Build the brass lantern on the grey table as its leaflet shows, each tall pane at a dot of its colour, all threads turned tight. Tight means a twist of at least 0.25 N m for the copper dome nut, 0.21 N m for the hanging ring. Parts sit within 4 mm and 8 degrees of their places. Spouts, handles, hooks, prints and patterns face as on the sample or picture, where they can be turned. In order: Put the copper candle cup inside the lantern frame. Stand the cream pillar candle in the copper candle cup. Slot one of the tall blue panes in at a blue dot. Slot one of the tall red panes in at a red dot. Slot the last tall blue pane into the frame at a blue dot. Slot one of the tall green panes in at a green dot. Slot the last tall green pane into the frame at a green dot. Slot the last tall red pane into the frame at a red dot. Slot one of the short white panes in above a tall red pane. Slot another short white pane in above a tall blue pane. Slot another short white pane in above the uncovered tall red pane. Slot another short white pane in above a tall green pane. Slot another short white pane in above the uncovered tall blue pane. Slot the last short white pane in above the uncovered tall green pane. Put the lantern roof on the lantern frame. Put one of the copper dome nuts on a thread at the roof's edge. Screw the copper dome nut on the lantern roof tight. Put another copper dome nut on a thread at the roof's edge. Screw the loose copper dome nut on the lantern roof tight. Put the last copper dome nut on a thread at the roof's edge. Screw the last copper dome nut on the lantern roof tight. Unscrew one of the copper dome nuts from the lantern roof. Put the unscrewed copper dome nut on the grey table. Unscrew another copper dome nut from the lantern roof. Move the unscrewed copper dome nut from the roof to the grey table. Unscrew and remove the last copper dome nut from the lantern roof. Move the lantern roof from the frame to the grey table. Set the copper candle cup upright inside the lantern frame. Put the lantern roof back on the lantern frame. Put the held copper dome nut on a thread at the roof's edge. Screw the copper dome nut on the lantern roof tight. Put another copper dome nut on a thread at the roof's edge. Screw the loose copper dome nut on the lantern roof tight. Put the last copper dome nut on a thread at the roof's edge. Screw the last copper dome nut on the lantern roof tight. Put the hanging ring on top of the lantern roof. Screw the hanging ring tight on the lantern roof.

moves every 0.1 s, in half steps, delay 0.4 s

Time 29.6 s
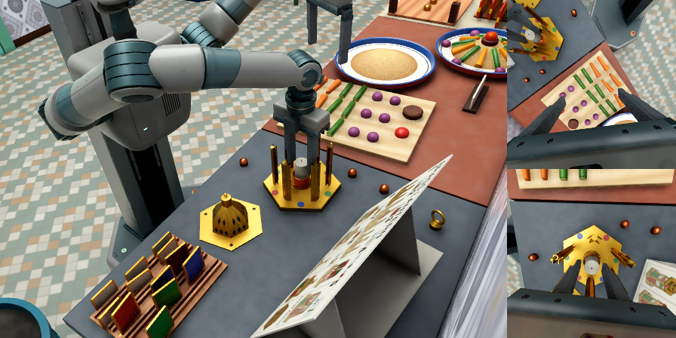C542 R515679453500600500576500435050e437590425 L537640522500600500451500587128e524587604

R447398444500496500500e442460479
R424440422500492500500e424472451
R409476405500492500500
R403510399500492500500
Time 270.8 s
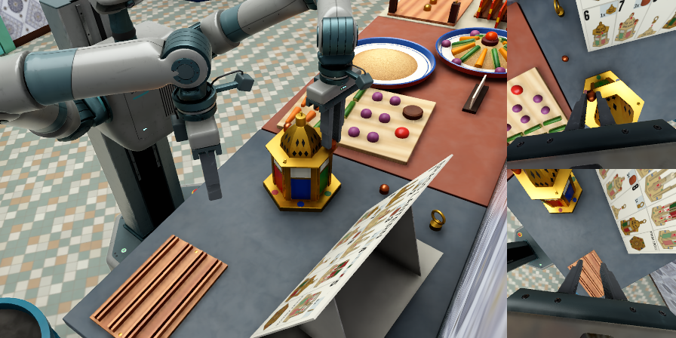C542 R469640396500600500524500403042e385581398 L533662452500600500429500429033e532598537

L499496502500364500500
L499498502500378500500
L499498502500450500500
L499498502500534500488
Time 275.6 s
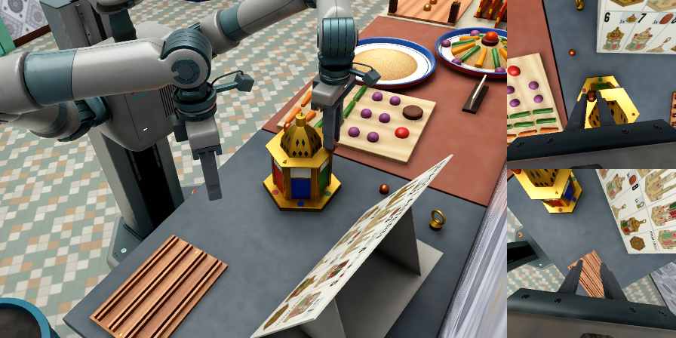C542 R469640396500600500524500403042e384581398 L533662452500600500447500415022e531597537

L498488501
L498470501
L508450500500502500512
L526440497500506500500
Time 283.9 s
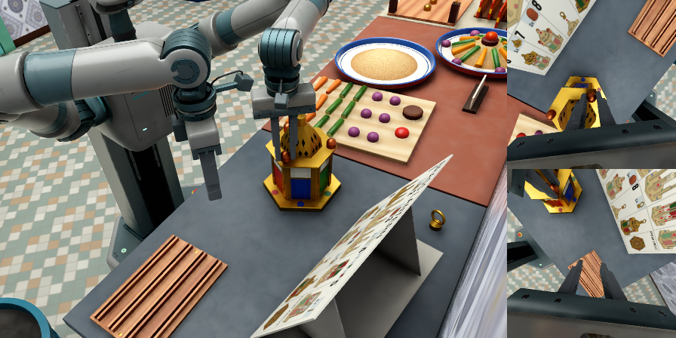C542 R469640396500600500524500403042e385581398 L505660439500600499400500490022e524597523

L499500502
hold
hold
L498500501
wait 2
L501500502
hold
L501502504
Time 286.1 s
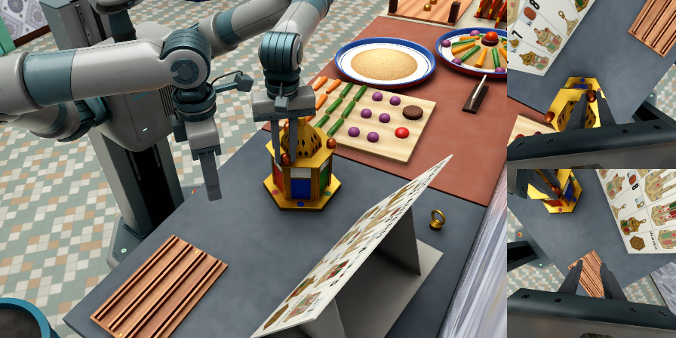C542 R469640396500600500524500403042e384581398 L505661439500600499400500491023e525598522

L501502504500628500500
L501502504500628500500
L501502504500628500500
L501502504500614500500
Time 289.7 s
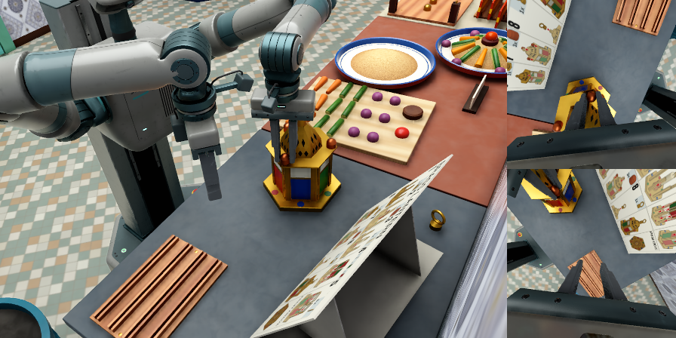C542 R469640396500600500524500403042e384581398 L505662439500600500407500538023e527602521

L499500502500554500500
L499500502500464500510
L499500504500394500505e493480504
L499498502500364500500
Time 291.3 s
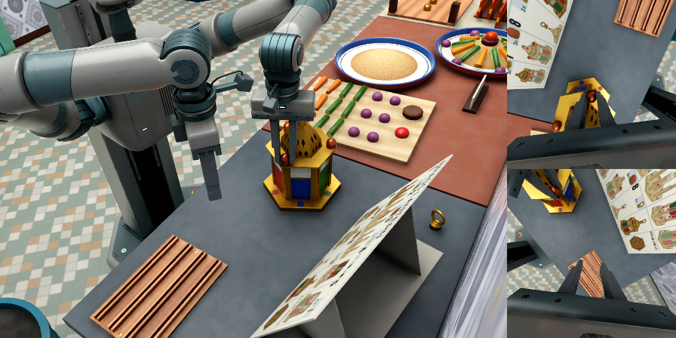C542 R469640396500600500524500403042e384581398 L505662439500600500403500525022e526601522

L499498504500594500500
hold
hold
hold
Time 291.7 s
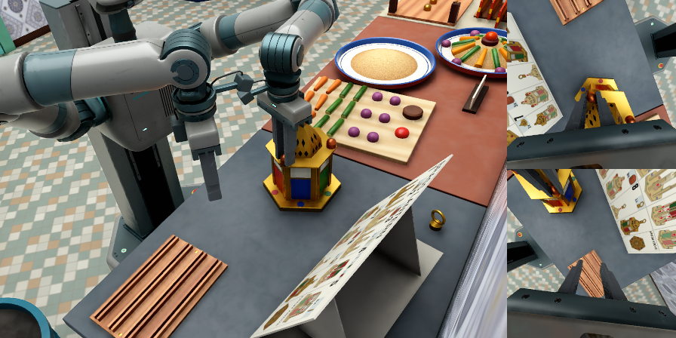C542 R469640396500600500524500403042e384581398 L505662439500600500449500586022e528606520

hold
hold
hold
hold
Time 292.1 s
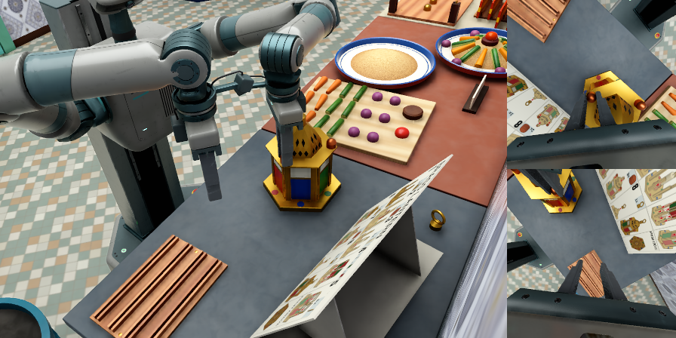C542 R469640396500600500524500403042e384581398 L505662439500600500478500598023e529609519

L499498504500456500510e495488504
L499498504500412500505
L501498502500378500500
L499498502500366500500
L500498500500364500500
L499498502500364500500e487468506
L499498502499364498500
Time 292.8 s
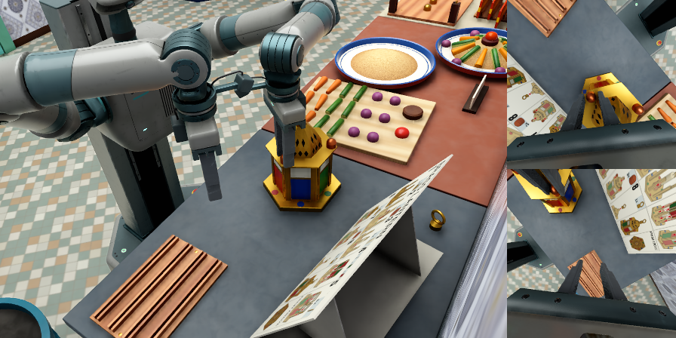C542 R469640396500600500524500403042e385581398 L505662440500600500452500588028e528606520

L499498504499378498500
L499498502498452499500
L501498502498540501488
L501498502500608500500e512530492
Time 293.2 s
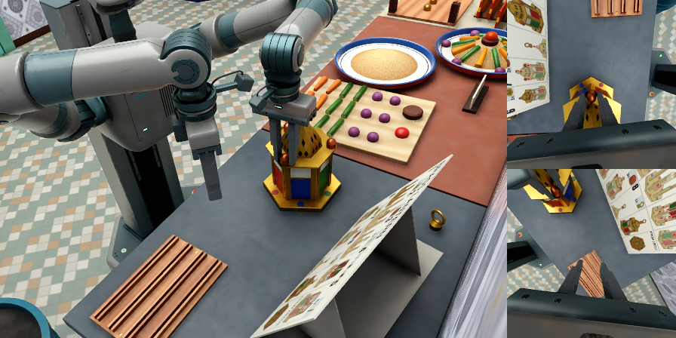C542 R469640396500600500524500403042e385581398 L505662439500600500408500539028e527603521

L501498502500638500500
L501498502500646500500
L499498502501646502500
L499498502500646500500e511536489
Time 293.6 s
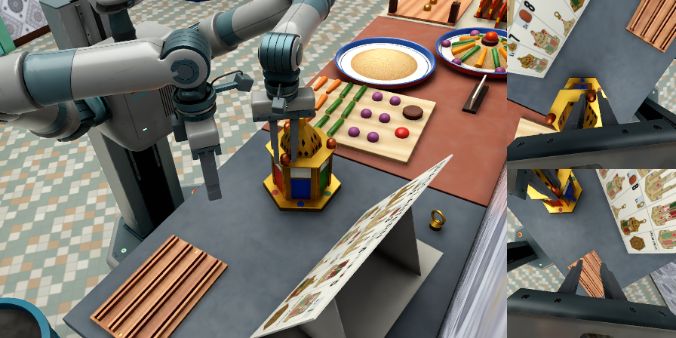C542 R469640396500600500524500403042e384581398 L505662439500600500400500501023e525600522

L499498502500630500500
L499498502500554500500
L499498504501464502510
L499498504501394502506
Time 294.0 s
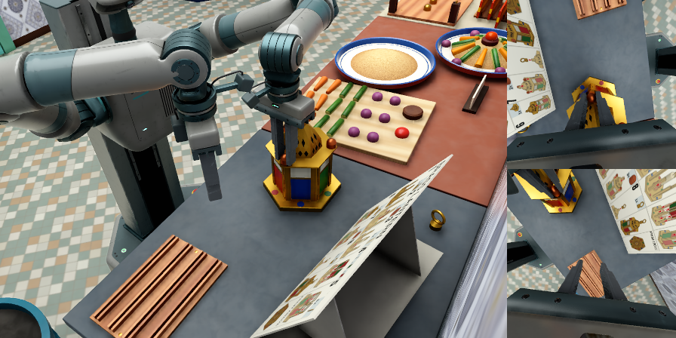C542 R469640396500600500524500403042e384581398 L505662439500600500439500579022e528607520

L499498504500364500500e487468506
L499498502500356500500
L498498501500354500500
L499498502500352500500
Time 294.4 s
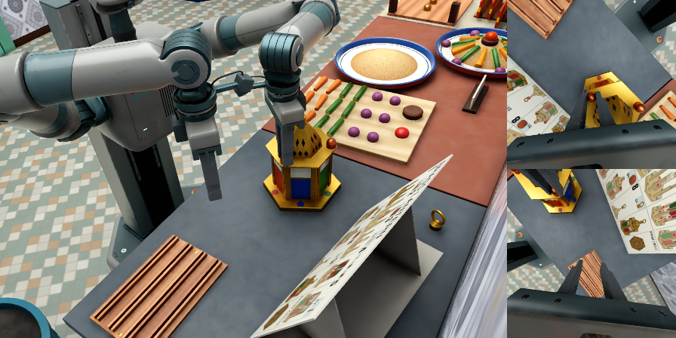C542 R469640396500600500524500403042e384581398 L505662439500600500467500594030e529608520

L501498502500368500500
L501498502500446500500
L499498502500536500488e503510495
L499498502500606500500
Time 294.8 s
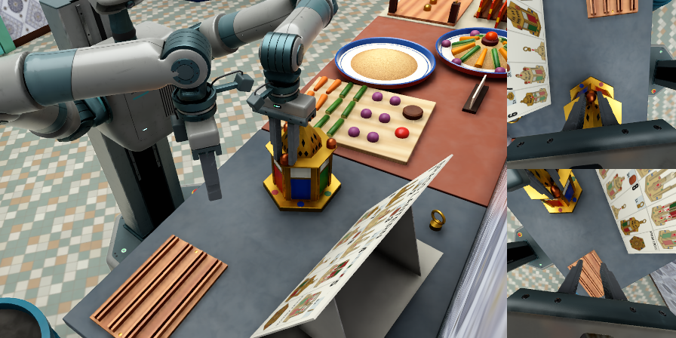C542 R469640396500600500524500403042e384581398 L505662439500600500406500533028e526601522

L501498502500636500500
L501498502498646501500
L501498502498648501500
L499498504498648501504e512534490
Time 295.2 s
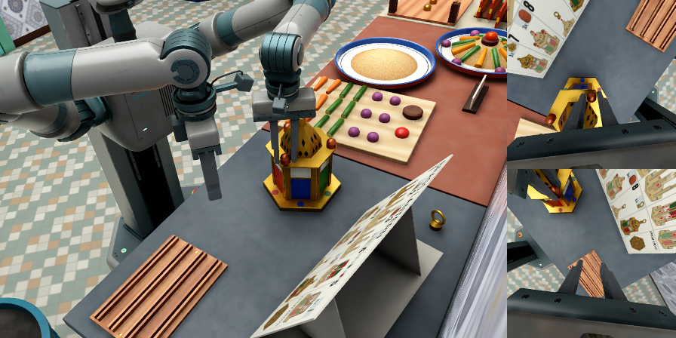C542 R469640396500600500524500403042e385581398 L505662439500600500400500509023e526601521

L499498504500632500500
L499498504500554500500
L499498504500464500510
L499498504500392500505
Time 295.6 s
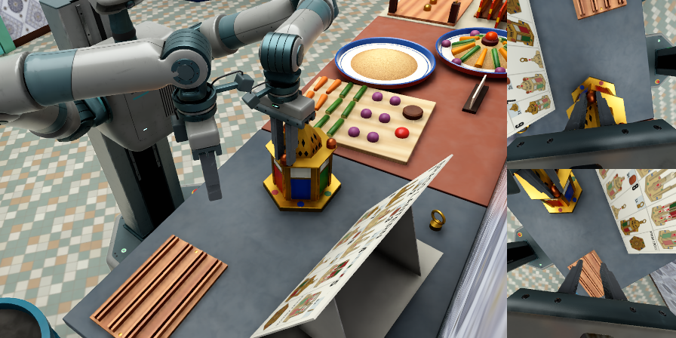C542 R469640396500600500524500403042e384581398 L505662439500600500439500579023e528607520

L499498502500362500500
L499498502500354500500e487466506
L500498500500354500500
L501498502500354500500
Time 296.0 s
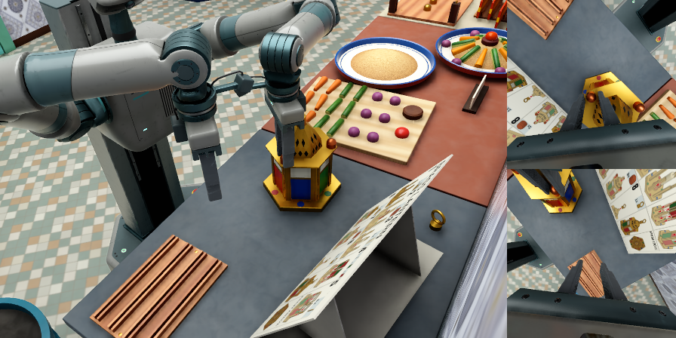C542 R469640396500600500524500403042e384581398 L505662439500600500460500592033e528607520

L499498502498368501500
L499498502498444499500
L499498502500530500488
L501498502500598500500e508526492
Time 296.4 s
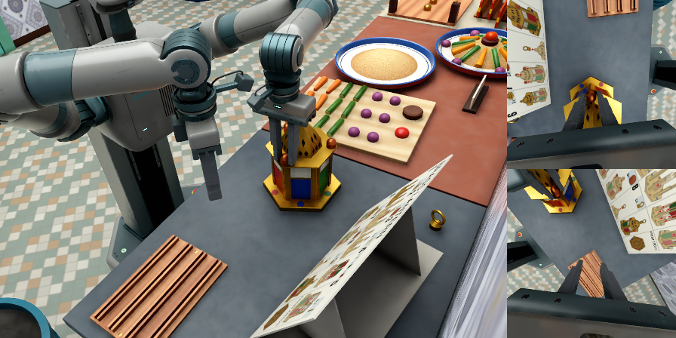C542 R469640396500600500524500403042e385581398 L505662439500600500406500533028e526601521

L501498502500626500500
L501498502500636500500
L501498502500638500500
L499498502500638500500
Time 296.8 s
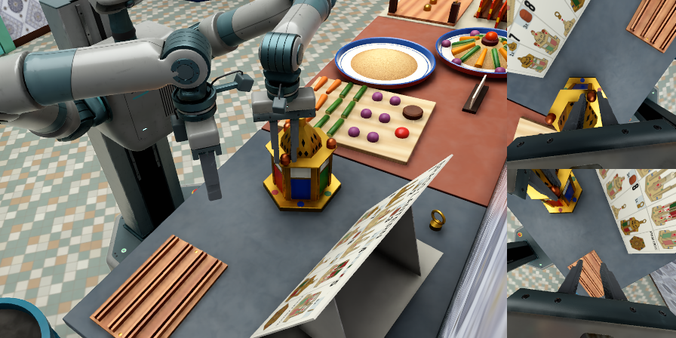C542 R469640396500600500524500403042e384581398 L505662439500600500400500500028e526600522

L499498502500630500500e510530491
L499498502500594500500
hold
hold
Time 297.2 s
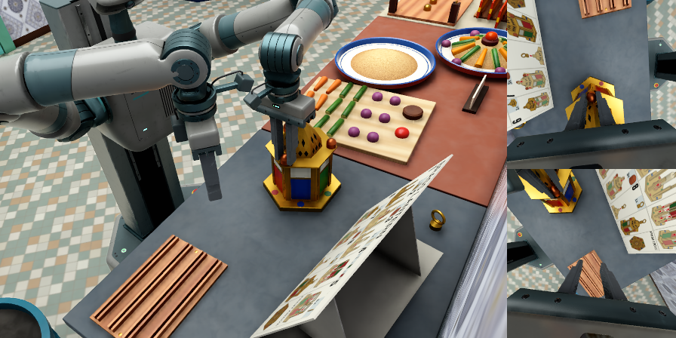C542 R469640396500600500524500403042e385581398 L505662439500600500426500568022e528605521

hold
hold
hold
L499498504500458500510
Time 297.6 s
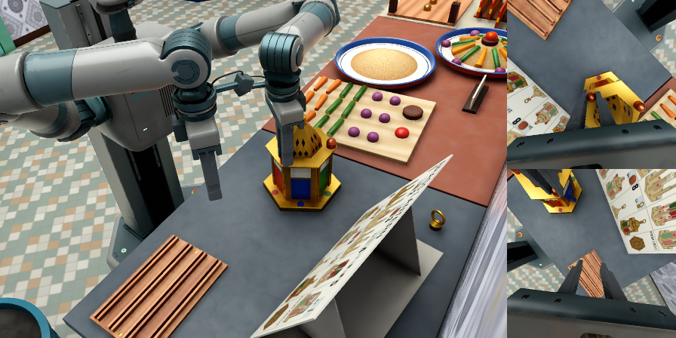C542 R469640396500600500524500403042e384581398 L505662439500600500477500597022e529609520

L499498504500414500505
L499498504500378500500
L499498502500366500500e490472507
L499498502498364501500
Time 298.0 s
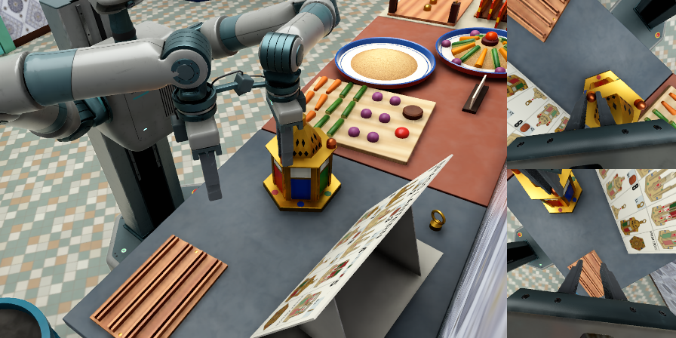C542 R469640396500600500524500403042e384581398 L505662439500600500478500597022e529609520

L501498502498364501500
L501498502500364500500
L501498502500378500500e484470502
L499498502500452500500
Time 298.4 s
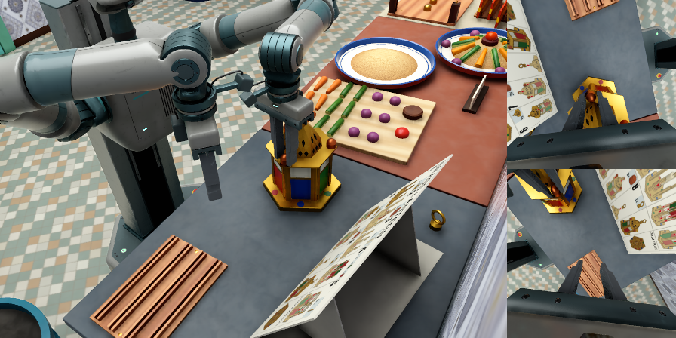C542 R469640396500600500524500403042e384581398 L505662439500600500423500564027e528605520

L499498502500540500488
L499498502500608500500
L501498502500636500500
L501498502498644501500e514538490
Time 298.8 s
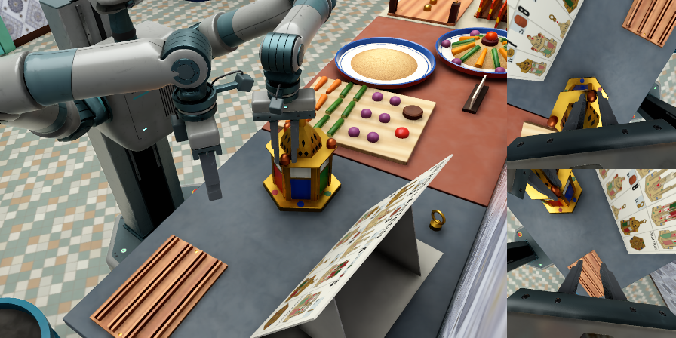C542 R469640396500600500524500403042e384581398 L505662439500600500400500496027e526600522

L501498502498646501500
L499498502500648500500
L499498502500632500500
L499498502500554500500
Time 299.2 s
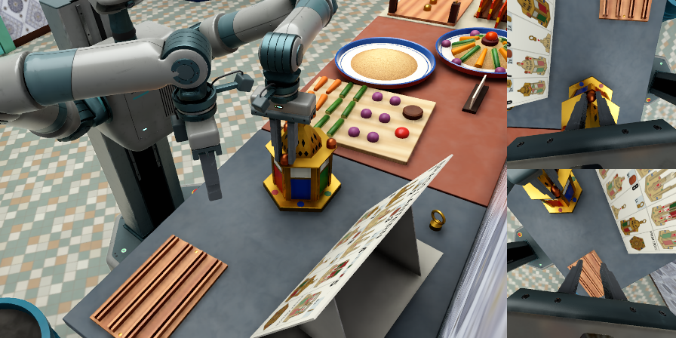C542 R469640396500600500524500403042e385581398 L505662439500600500412500547022e527603521

L499498504500464500510e498494501
L499498504500394500506
L499498502500364500500
L499498502500356500500e488468508
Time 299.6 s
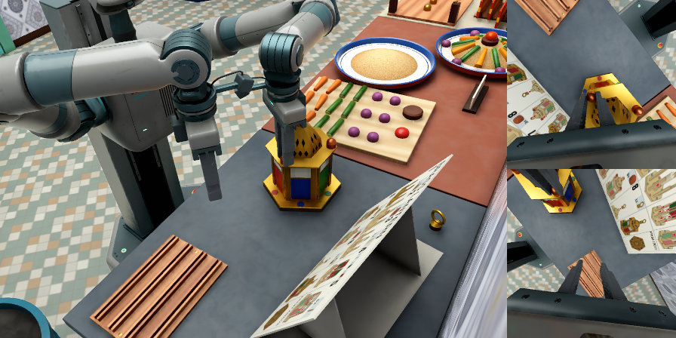C542 R469640396500600500524500403042e384581398 L505662439500600500472500596022e529608520

L501500502498354501500
L501498502498352501500
L499498502500368500500
L499496502500446500500
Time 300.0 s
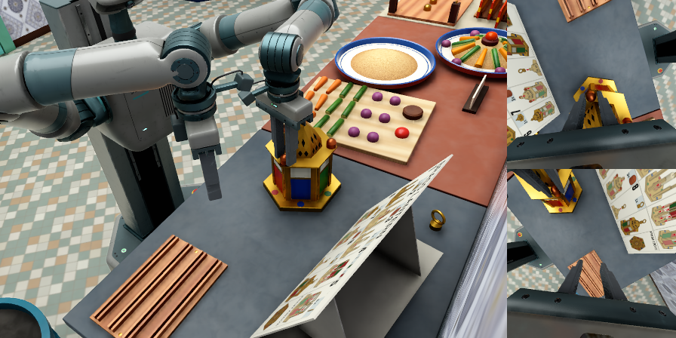C542 R469640396500600500524500403042e384581398 L505662439500600500421500561028e527605520

L499498502500536500488e503510495
L499498502500606500500
L501500502500636500500
L501498502498646501500
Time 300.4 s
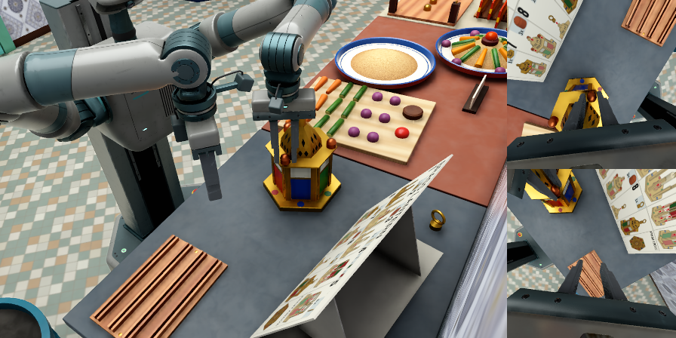C542 R469640396500600500524500403042e385581398 L505662439500600500400500496028e526600522

L501498502498648501500
L499498502498648501504e512534490
L499498504500632500500
L499498504500554500500
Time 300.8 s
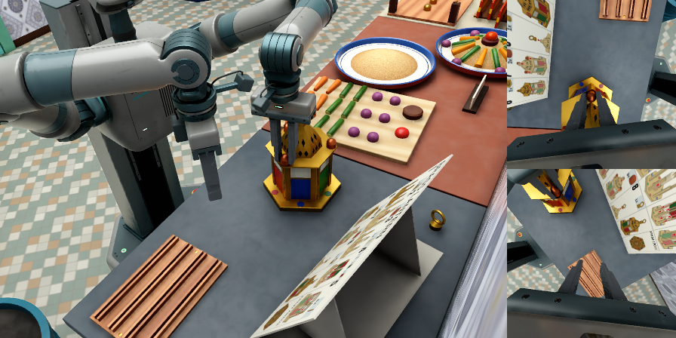C542 R469640396500600500524500403042e385581398 L505662439500600500412500547023e527603521

L499498504500464500510
L499498504500392500505
L499498502500362500500
L501500502500354500500e488468508
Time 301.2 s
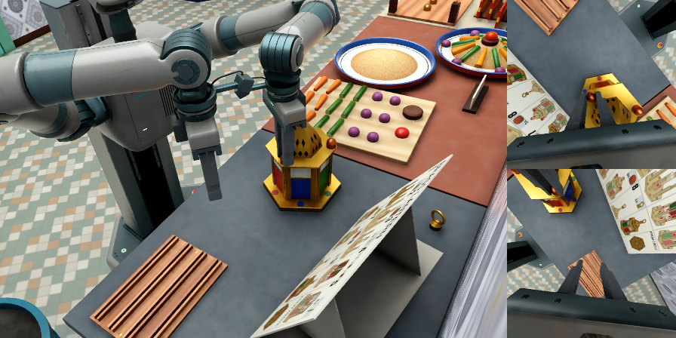C542 R469640396500600500524500403042e384581398 L505662439500600500472500596023e529608520

L498498501498354501500
L499498502500354500500
L499496502500368500500
L501498502500444500500
